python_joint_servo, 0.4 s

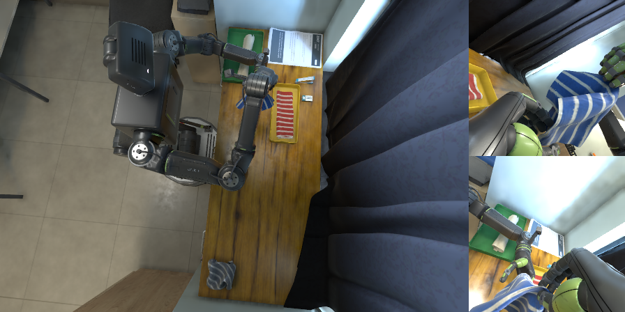R joints 94 12 -63 93 -91 82 -169, 427 86 1086, -1 -1 -100, 33 94 -1, 0, tips 16 41 123, 21 56 126, 4 54 125, -13 50 122, -28 52 109. L joints 23 37 -26 83 143 -76 6, 407 127 932, -62 -75 23, -77 64 0, 25, tips 15 -27 124, 21 -67 125, 4 -67 125, -13 -68 122, -27 -70 110. Torso joints 355. Base. Camera 367 -360 1922, -2 20 -98, 100 8 0
right.servo_j([1.643, 0.216, -1.096, 1.614, -1.590, 1.433, -2.958])
right.gripper.move(0.000)
right.move_thumb(0.016, 0.041, 0.123)
right.move_index(0.021, 0.056, 0.126)
right.move_middle(0.004, 0.054, 0.125)
right.move_ring(-0.013, 0.050, 0.122)
right.move_little(-0.028, 0.052, 0.109)
left.servo_j([0.408, 0.652, -0.462, 1.448, 2.498, -1.325, 0.110])
left.gripper.move(0.025)
left.move_thumb(0.015, -0.027, 0.124)
left.move_index(0.021, -0.067, 0.125)
left.move_middle(0.004, -0.067, 0.125)
left.move_ring(-0.013, -0.068, 0.122)
left.move_little(-0.027, -0.070, 0.110)
torso.move(0.355)
base.move(0.000, 0.000, 0.000)

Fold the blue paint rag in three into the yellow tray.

right.move_thumb(0.017, 0.058, 0.116)
right.move_index(0.020, 0.044, 0.121)
right.move_middle(0.004, 0.050, 0.123)
right.move_ring(-0.013, 0.051, 0.122)
left.servo_j([0.409, 0.653, -0.461, 1.449, 2.499, -1.326, 0.111])
left.gripper.move(0.012)
left.move_thumb(0.015, -0.032, 0.124)
left.move_index(0.021, -0.059, 0.125)
left.move_middle(0.004, -0.059, 0.125)
left.move_ring(-0.013, -0.058, 0.122)
left.move_little(-0.028, -0.060, 0.109)
